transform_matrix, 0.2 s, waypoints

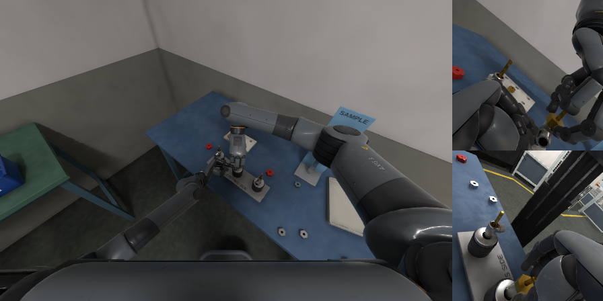R 512 -60 125, 0 0 -100, -100 7 0, 33, tips 17 22 123, 26 71 125, 6 71 125, -13 40 67. L 504 -22 85, 9 -96 -25, -100 -9 0, 0, tips 23 -43 81, 23 -47 124, 6 -44 75, -13 -40 67. Base. Head 0 52. Camera 125 0 696, 62 0 -79, 0 -100 0
right matrix: -0.072 -0.997 0.001 0.512 -0.997 0.072 0.001 -0.060 -0.001 -0.001 -1.000 0.125; gripper: 0.033; thumb: 0.017 0.022 0.123; index: 0.026 0.071 0.125; middle: 0.006 0.071 0.125; ring: -0.013 0.040 0.067
left matrix: 0.025 -0.996 0.087 0.504 -0.253 -0.090 -0.963 -0.022 0.967 0.002 -0.254 0.085; gripper: 0.000; thumb: 0.023 -0.043 0.081; index: 0.023 -0.047 0.124; middle: 0.006 -0.044 0.075; ring: -0.013 -0.040 0.067
base: 0.000 0.000 0.000
head: 0.000 0.907

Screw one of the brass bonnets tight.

right matrix: -0.072 -0.997 0.001 0.512 -0.997 0.072 0.001 -0.059 -0.001 -0.001 -1.000 0.123; gripper: 0.021; thumb: 0.017 0.030 0.123; index: 0.025 0.062 0.125; middle: 0.006 0.065 0.125; ring: -0.013 0.040 0.066
left thumb: 0.023 -0.044 0.080; index: 0.023 -0.048 0.124
